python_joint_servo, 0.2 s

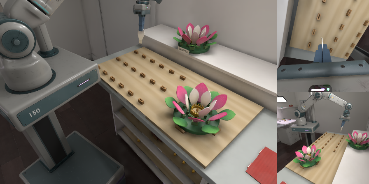R joints -79 53 15 68 -16 74 83, 102 596 190, 6 -22 -97, 23 -95 23, 1. Torso joints 572. Base. Camera 689 -186 549, -48 61 -63, 79 61 -2
arm.servo_j([-1.386, 0.919, 0.266, 1.182, -0.283, 1.296, 1.444])
arm.gripper.move(0.001)
torso.move(0.572)
base.move(0.000, 0.000, 0.000)

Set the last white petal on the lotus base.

arm.servo_j([-1.272, 0.831, 0.327, 1.352, -0.391, 1.222, 1.208])
arm.gripper.move(0.000)
torso.move(0.573)
